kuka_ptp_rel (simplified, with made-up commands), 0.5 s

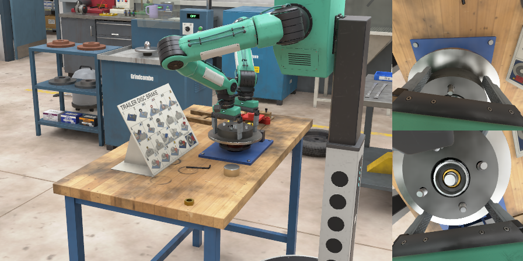R joints 76 20 -126 122 50 -63 40, 324 -46 96, 3 7 -100, 97 -24 1, 110. L joints 77 26 -125 121 55 -58 4, 351 73 96, -2 -10 -99, 97 -22 1, 110. Torso joints 878. Base. Camera -408 2125 806, 38 -87 -30, -92 -40 0

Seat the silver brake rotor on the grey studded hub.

R: PTP_REL {A1 -1.45, A2 -0.19, A3 -0.52, A4 -1.90, A5 -0.99, A6 0.93, A7 -0.62}
L: PTP_REL {A1 -1.48, A2 -0.42, A3 -0.42, A4 -2.10, A5 -0.80, A6 1.00, A7 -0.69}
L: GRIP(109.8)
